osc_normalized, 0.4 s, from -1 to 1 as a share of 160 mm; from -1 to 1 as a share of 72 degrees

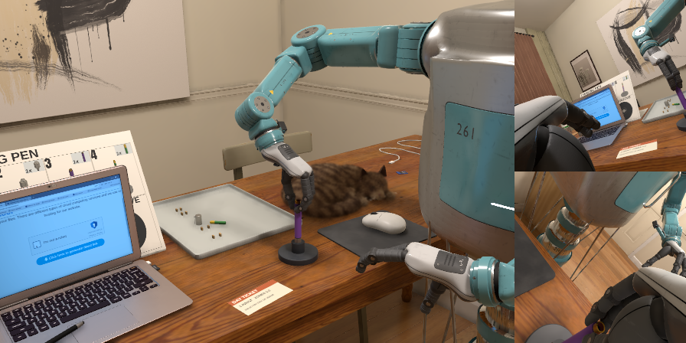R 325 -317 126, -1 0 -100, -32 95 0, 5, tips 16 37 124, 24 58 125, 7 56 125. L 342 27 113, 12 -66 -74, -61 54 -58, 96, tips 15 12 123, 21 -106 124, 4 -106 125. Base. Camera 823 566 535, -40 -86 -31, -90 43 -4

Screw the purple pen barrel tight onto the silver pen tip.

[-0.001, -0.006, -0.007, -0.006, -0.001, -0.589, 1.00, -0.003, -0.020, 0.007, 0.004, 0.010, 0.009, 0.000, 0.000, 0.000, 0.000, 0.000, 0.000, 0.000, 0.000, 0.000, -1.00, 0.000, 0.000, 0.000, 0.000, 0.000, 0.000, 0.000, 0.000, 0.000, 0.000, 0.000, 0.000]
